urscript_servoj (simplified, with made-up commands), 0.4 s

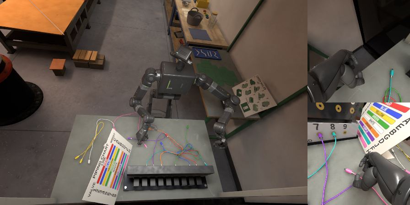R joints 13 21 -15 117 -3 -91 74, 476 -249 886, 27 24 -93, 65 -76 0, 15, tips 17 26 107, 18 67 108, 7 44 74, -10 40 66, -22 39 59. L joints 76 57 -82 99 47 -88 127, 539 362 964, 29 -19 -94, -24 -96 12, 14, tips 17 -27 106, 17 -68 108, 6 -43 74, -10 -40 66, -22 -39 60. Torso joints 337. Base. Camera 870 -355 2057, -56 14 -81, 3 99 15
right: servoj([0.2301, 0.3673, -0.2602, 2.0434, -0.0551, -1.5889, 1.2860])
right: rq_move(216)
right: set_thumb([0.017, 0.026, 0.107])
right: set_index([0.018, 0.067, 0.108])
right: set_middle([0.007, 0.044, 0.074])
right: set_ring([-0.010, 0.040, 0.066])
right: set_little([-0.022, 0.039, 0.059])
left: servoj([1.3329, 0.9948, -1.4269, 1.7284, 0.8167, -1.5306, 2.2093])
left: rq_move(218)
left: set_thumb([0.017, -0.027, 0.106])
left: set_index([0.017, -0.068, 0.108])
left: set_middle([0.006, -0.043, 0.074])
left: set_ring([-0.010, -0.040, 0.066])
left: set_little([-0.022, -0.039, 0.060])
set_torso([0.337])
set_base([0.000, 0.000, 0.0000])

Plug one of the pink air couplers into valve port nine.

right: servoj([0.2544, 0.2976, -0.3220, 1.9105, -0.1572, -1.5279, 1.3547])
right: rq_move(215)
right: set_thumb([0.018, 0.025, 0.106])
right: set_ring([-0.010, 0.041, 0.065])
right: set_little([-0.021, 0.039, 0.059])
left: servoj([1.3331, 0.9948, -1.4269, 1.7293, 0.8167, -1.5313, 2.2098])
left: set_index([0.017, -0.068, 0.107])
left: set_little([-0.021, -0.039, 0.060])
set_base([0.000, 0.000, -0.0003])
